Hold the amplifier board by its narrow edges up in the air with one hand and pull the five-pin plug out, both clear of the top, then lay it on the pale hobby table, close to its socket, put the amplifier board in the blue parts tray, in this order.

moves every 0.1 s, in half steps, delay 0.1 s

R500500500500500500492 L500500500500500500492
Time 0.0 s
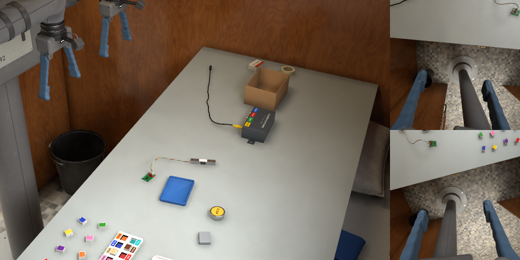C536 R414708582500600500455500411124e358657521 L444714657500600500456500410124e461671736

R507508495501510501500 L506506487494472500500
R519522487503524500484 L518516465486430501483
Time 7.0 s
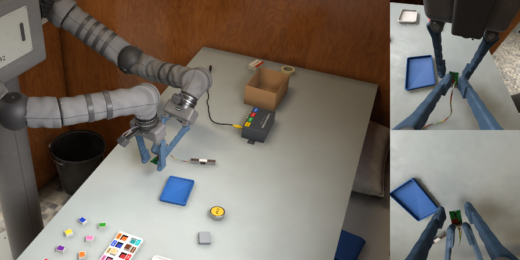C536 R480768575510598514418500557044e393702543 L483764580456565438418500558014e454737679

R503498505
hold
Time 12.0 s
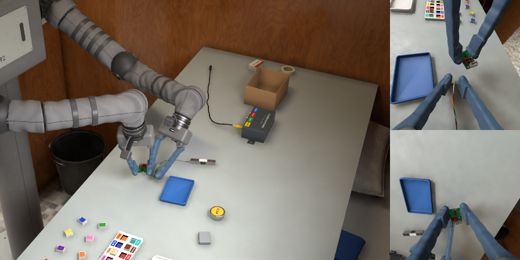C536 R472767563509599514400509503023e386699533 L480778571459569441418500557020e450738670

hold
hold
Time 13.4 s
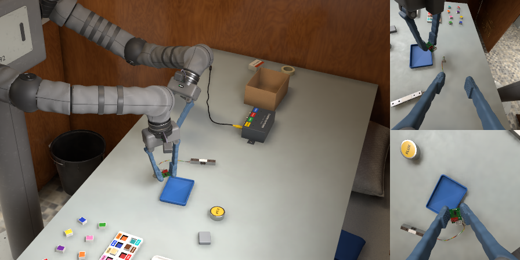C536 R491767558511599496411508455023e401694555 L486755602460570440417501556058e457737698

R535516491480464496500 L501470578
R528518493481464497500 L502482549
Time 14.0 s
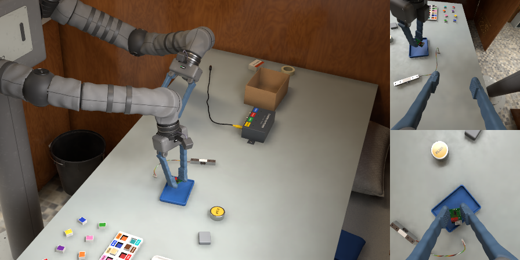C536 R499772556517597484430500428023e406697564 L487749617459569441417500556070e458735710

R501506499
hold
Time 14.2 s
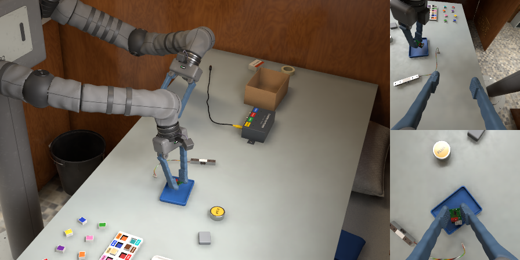C536 R500773556518597483431500427023e405698564 L487749617459569441418500557070e458735710

hold
hold
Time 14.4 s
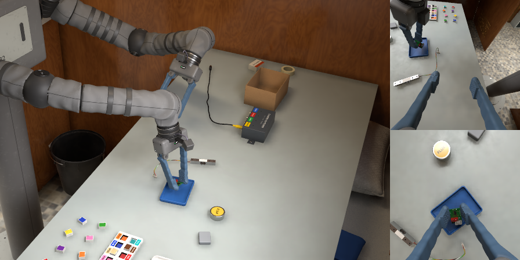C536 R500773556518597483431500427023e405698564 L487749617459569441418500557070e458735710

R500508500
R500516500
R500520500
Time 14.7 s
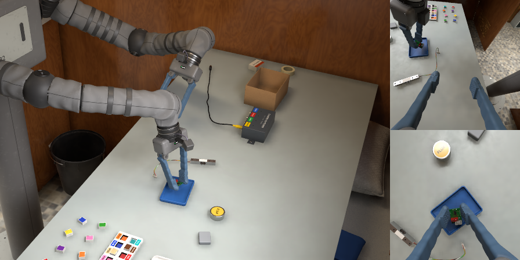C536 R500773556518597483431500428023e406698564 L487749617459569441418500557070e458735710

R500518500
R500512500
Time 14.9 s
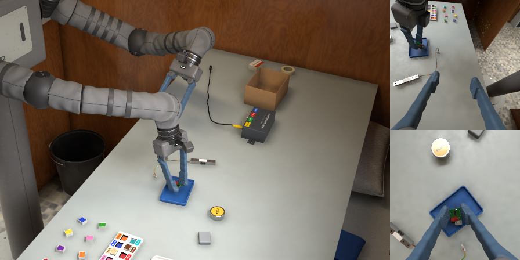C536 R500775556518597483431500428023e406700565 L487749617459569441418500557070e458735710

R500508500500500500510
R500504500500500500508
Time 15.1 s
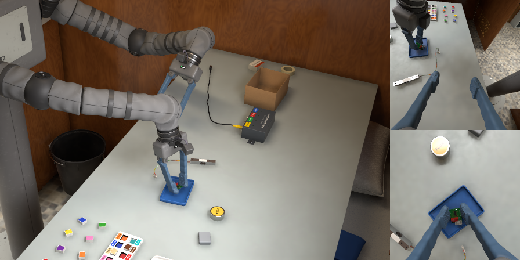C536 R500777556518597483431500428023e406700565 L487749617459569441418500557070e458735710

hold
hold
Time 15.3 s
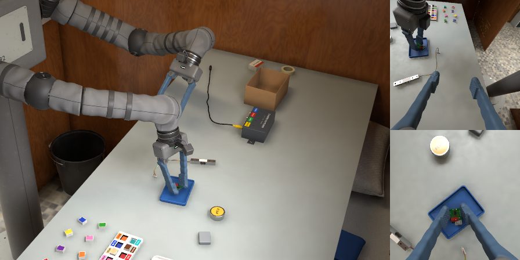C536 R500777556518597483431500428023e406701565 L487749617459569441418500557070e458735710

hold
hold
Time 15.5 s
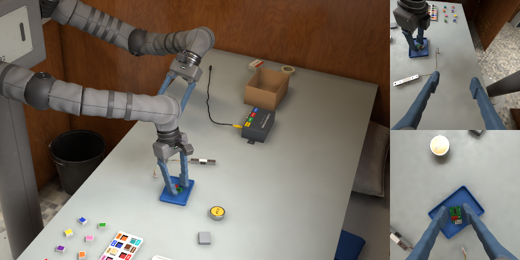C536 R500777556518597483431500428032e406701565 L487749617459569441418500557070e458735710

hold
hold
R496476502
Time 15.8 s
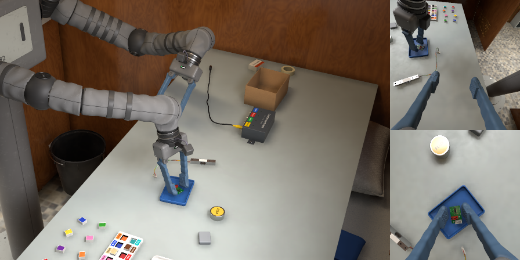C536 R500777556518597483431500428032e406701565 L487749617459569441418500557070e458735710

R489450504500500500539
R472422507e476450436
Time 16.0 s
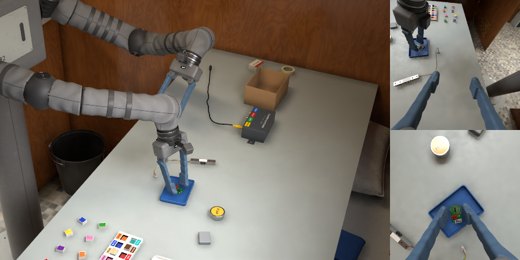C536 R499775556518597483431500428032e406700565 L487749617459569441418500557070e458735710

R453414511
R431412514
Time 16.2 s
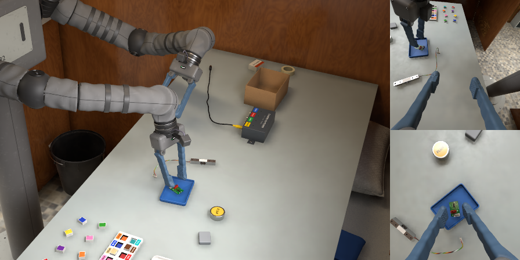C536 R497768557518597483431500428043e404696560 L487749617459569441418500557070e458735710

R419416516
R415430518
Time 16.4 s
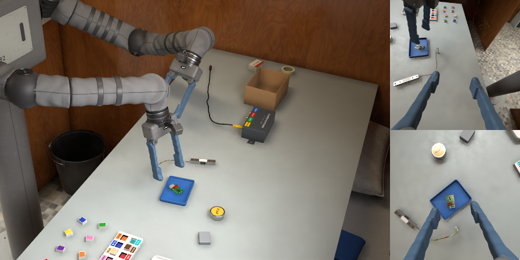C536 R491760558519597483431500428071e399690551 L487749617459569441418500557070e458735710

R420444518
R444468512
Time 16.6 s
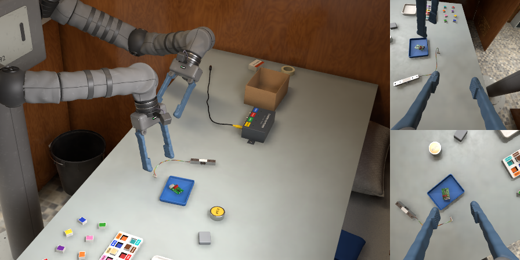C536 R483754560519597483431501427071e394684543 L487749617459569441418500557070e458735710

hold
R493498502
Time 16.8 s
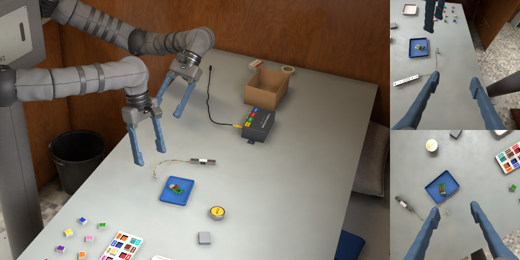C536 R478751561519597483431501427071e390681539 L487749617459569441418500557070e458735710

R500500500500500503500
hold
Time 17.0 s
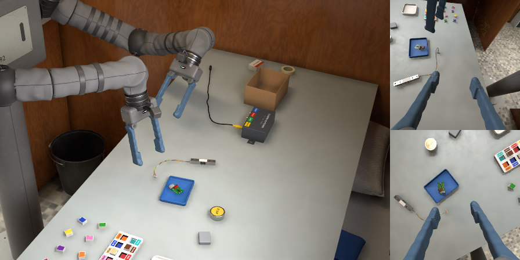C536 R478751561518597483431500428071e390681538 L487749617459569441418500557070e458735710

R500500500
hold
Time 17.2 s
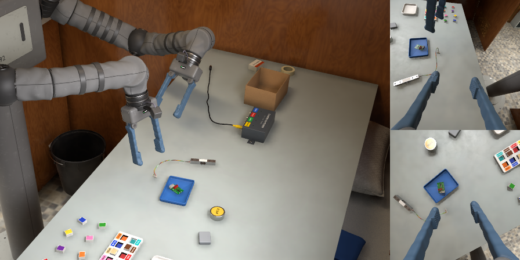C536 R478751561518597483431500428071e390680539 L487749617459569441418500557070e458735710

hold
hold
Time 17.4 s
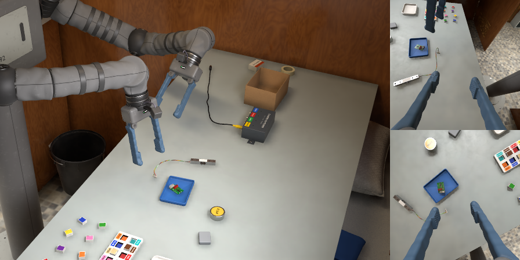C536 R478751561518597483431500428071e390680539 L487749617459569441418500557070e458735710

hold
hold
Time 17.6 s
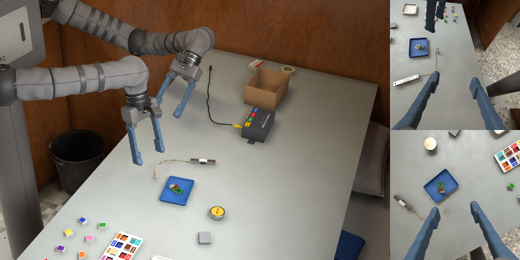C536 R478751561518597483431500428071e390680539 L487749617459569441418500557070e458735710

hold
hold
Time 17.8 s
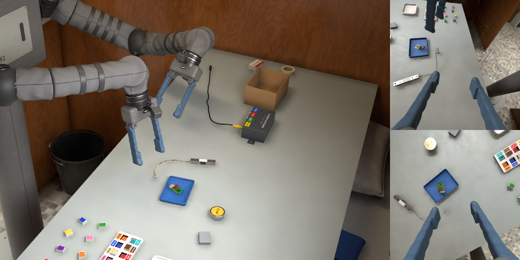C536 R478751561518597483431500427071e390680539 L487749617459569441418500557070e458735710

done
